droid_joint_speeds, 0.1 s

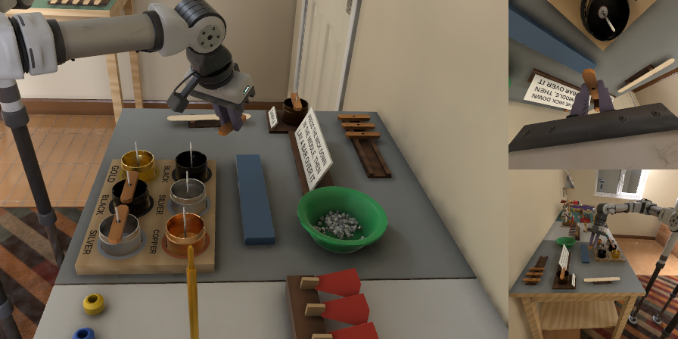R joints 89 90 -92 121 -79 66 -28, 657 -125 118, 23 35 -91, -83 55 0, 17. Torso joints 652. Base. Camera 647 -869 529, 6 82 -57, 100 -5 5

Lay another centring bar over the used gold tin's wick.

[0.58, -0.08, 0.11, 0.28, 0.34, 0.42, -1.01, 1.00, -0.026, 0.000, 0.000, 0.00]
